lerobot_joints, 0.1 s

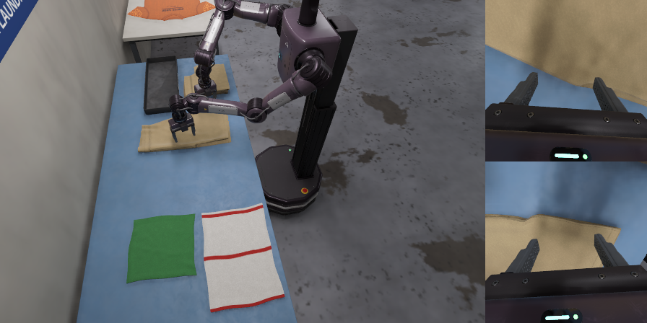R joints 99 22 -122 89 -64 6 48, 508 -129 76, 2 -6 -100, -95 -31 0, 85. L joints 43 -8 -13 54 19 -98 104, 643 110 73, 0 1 -100, -95 -32 0, 85. Torso joints 756. Base. Camera 517 1087 1105, -10 -60 -80, -99 17 0
{"right_j1.pos": 99.0, "right_j2.pos": 22.5, "right_j3.pos": -121.6, "right_j4.pos": 89.0, "right_j5.pos": -64.4, "right_j6.pos": 6.3, "right_j7.pos": 48.2, "right_grip.pos": 77, "left_j1.pos": 43.4, "left_j2.pos": -8.1, "left_j3.pos": -12.9, "left_j4.pos": 54.0, "left_j5.pos": 19.3, "left_j6.pos": -98.2, "left_j7.pos": 104.3, "left_grip.pos": 77, "t1.pos": 755.7, "forward.pos": 0.0, "left.pos": 0.0, "turn_left.pos": 0.0}

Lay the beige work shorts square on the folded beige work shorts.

{"right_j1.pos": 97.4, "right_j2.pos": 18.2, "right_j3.pos": -121.9, "right_j4.pos": 79.3, "right_j5.pos": -63.7, "right_j6.pos": 10.6, "right_j7.pos": 49.6, "right_grip.pos": 77, "left_j1.pos": 42.0, "left_j2.pos": -8.3, "left_j3.pos": -12.8, "left_j4.pos": 55.5, "left_j5.pos": 17.0, "left_j6.pos": -98.3, "left_j7.pos": 101.2, "left_grip.pos": 77, "t1.pos": 754.2, "forward.pos": 0.2, "left.pos": 0.2, "turn_left.pos": 0.0}
